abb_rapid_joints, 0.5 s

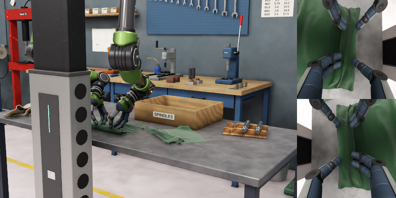R joints -22 -22 92 40 -112 16, 153 -51 34, -20 42 -89, 98 0 -21, 23, tips 0 -21 145, 12 20 146, -12 19 146. L joints -22 -22 92 39 -112 16, 158 51 34, -19 -42 -89, -98 0 21, 23, tips 0 21 145, 12 -19 147, -12 -19 147. Torso joints 839. Base. Camera -1112 -1195 458, 79 59 -17, 60 -80 0
T_ROB_R: MoveAbsJ [-22.2,-22.3,92.0,39.6,-111.9,16.0], vmax, fine, tool0;
T_ROB_R: g_MoveTo 23.0;
T_ROB_R: Set_thumb [0.0,-20.6,145.1];
T_ROB_R: Set_index [11.5,19.7,146.4];
T_ROB_R: Set_middle [-11.5,19.3,146.5];
T_ROB_L: MoveAbsJ [-21.8,-21.8,91.9,39.4,-112.2,15.8], vmax, fine, tool0;
T_ROB_L: g_MoveTo 22.9;
T_ROB_L: Set_thumb [0.0,20.6,145.3];
T_ROB_L: Set_index [11.5,-19.5,146.6];
T_ROB_L: Set_middle [-11.5,-19.5,146.7];
Set_torso [839.5];
Set_base [0.0,0.0,0.0];

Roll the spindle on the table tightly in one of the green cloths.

T_ROB_R: MoveAbsJ [-23.3,-23.4,92.5,40.1,-110.8,16.4], vmax, fine, tool0;
T_ROB_R: g_MoveTo 22.6;
T_ROB_R: Set_thumb [0.0,-21.2,145.3];
T_ROB_R: Set_index [11.5,19.8,146.4];
T_ROB_R: Set_middle [-11.5,19.5,146.5];
T_ROB_L: MoveAbsJ [-22.8,-22.8,92.1,39.8,-111.1,16.2], vmax, fine, tool0;
T_ROB_L: g_MoveTo 21.7;
T_ROB_L: Set_thumb [0.0,19.9,145.5];
T_ROB_L: Set_index [11.5,-19.5,146.7];
T_ROB_L: Set_middle [-11.5,-19.4,146.8];
Set_base [0.1,0.0,0.0];
